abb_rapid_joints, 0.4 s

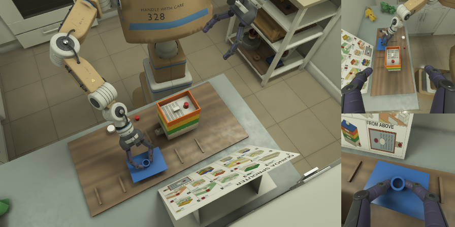R joints 94 34 -118 74 -26 -6 -159, 635 -256 57, 63 25 -74, 37 -93 0, 24, tips 0 -22 146, 0 19 147. L joints 151 23 -132 90 -10 54 -152, 427 60 403, 11 -65 -75, -99 -16 0, 112, tips 0 65 146, 0 -64 147. Torso joints 508. Base. Camera 960 -238 988, -47 13 -87, 27 96 -1
T_ROB_R: MoveAbsJ [94.4,34.4,-117.8,74.0,-25.7,-5.7,-159.2], vmax, fine, tool0;
T_ROB_R: g_MoveTo 24.2;
T_ROB_R: Set_thumb [0.0,-21.5,145.8];
T_ROB_R: Set_index [0.0,19.3,146.6];
T_ROB_L: MoveAbsJ [150.7,23.2,-132.3,89.6,-10.3,53.5,-151.8], vmax, fine, tool0;
T_ROB_L: g_MoveTo 112.2;
T_ROB_L: Set_thumb [0.0,65.0,146.3];
T_ROB_L: Set_index [0.0,-63.8,146.7];
Set_torso [507.9];
Set_base [0.0,0.0,0.0];

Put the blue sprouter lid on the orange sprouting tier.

T_ROB_R: MoveAbsJ [106.1,36.1,-115.0,78.6,-37.1,-1.8,-155.3], vmax, fine, tool0;
T_ROB_R: g_MoveTo 8.9;
T_ROB_R: Set_thumb [0.0,-8.5,141.3];
T_ROB_R: Set_index [0.0,0.7,139.1];
T_ROB_L: g_MoveTo 112.3;
T_ROB_L: Set_index [0.0,-63.9,146.6];
Set_base [0.1,0.2,0.0];
